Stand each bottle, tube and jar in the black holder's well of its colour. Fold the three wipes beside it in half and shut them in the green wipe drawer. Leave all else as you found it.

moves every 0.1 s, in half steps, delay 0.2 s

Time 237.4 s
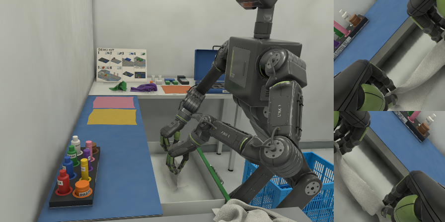C519 R509636519500600499410500456000t513537625i521549625m504549625r487547622l472549609e544598606 L517637482500600500599500489000t516460623i521444625m503446626r488450622l472448609e581583412

R508506502 L508506502
hold
hold
hold
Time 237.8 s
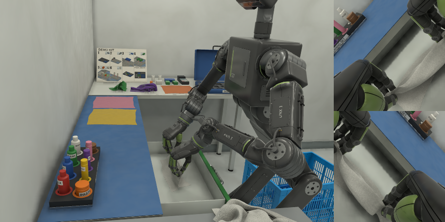C519 R512638519500600500410500456000t513537625i521549625m504549625r487547622l472549609e546599607 L519640482500600500599500489000t516460623i521444625m503446626r488450622l472448609e582584412

Rt503518494i499490496m501495498
Rt504526490i498486494m501493497
hold
Rm501492496
Rt504525489
hold
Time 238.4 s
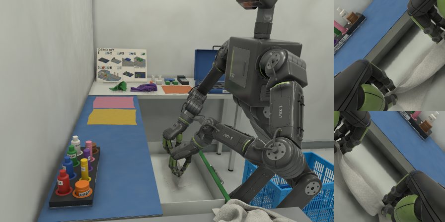C519 R512638519500600499410500456000t514538625i524548625m504549626r487547622l472549609e546599607 L519640482500600500599500489000t516460623i521444625m503446626r488450622l472448609e582584412

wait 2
R500504502t503523491i495488495 L500500500
R500512502t503520493i496490496m499493497 L500502500
R500516502t503517494i498490496m499494497 L500504500
R500516500t503516495i500490496 L500504502
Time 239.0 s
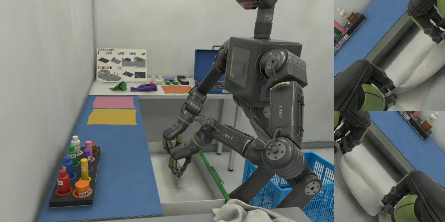C519 R512639519500600499410500456000t514538625i522549625m505549626r487547622l472549609e546599607 L519640482500600500599500489000t516460623i521444625m503446626r488450622l472448609e582584412

R500516500t503515495 L500502502
R500514500t503514496i498491497 L500502500
R500514502t503514496m501495498 L500502500
R500512502t503513496i499492497 L500502500
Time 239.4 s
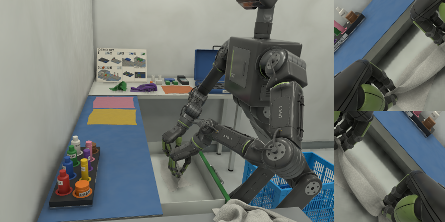C519 R511642519500600499410500456000t513538625i521549625m503549626r487547622l472549609e547600607 L519641482500600500599500489000t516460623i521444625m503446626r488450622l472448609e582585413

hold
Rm501495497
Rt503512496
hold
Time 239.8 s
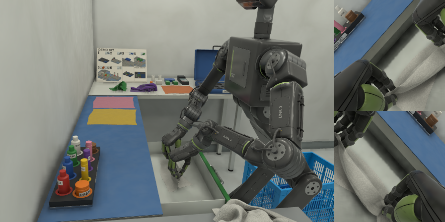C519 R511645519500600499410500456000t513538625i521550626m503549627r487547622l472549609e547600607 L519642482500600500599500489000t516460623i521444625m503446626r488450622l472448609e582585413

Ri500492497m501496498
Rt502506498i500498499m500501499r500505500l499505501
Rt502496499i500509500m500511500r500512500l499512501
Rt501489500i499513500m500517499r500519500l499517501
Rt501487500i500515500l501515500
Rt500491500l501508499
Rm500503500r500504500l501505499
